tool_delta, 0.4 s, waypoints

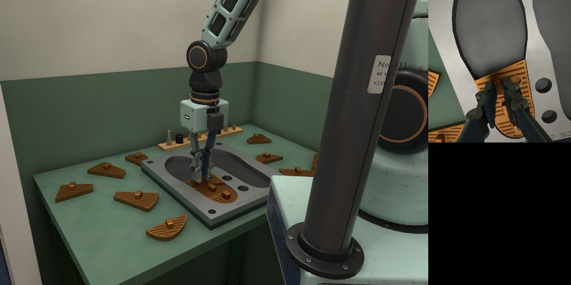R -9 378 692, 0 100 0, 79 0 62, 12. Base. Camera 1284, 2 39 92, 100 -5 0

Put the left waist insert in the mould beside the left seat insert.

R500500507500500500488
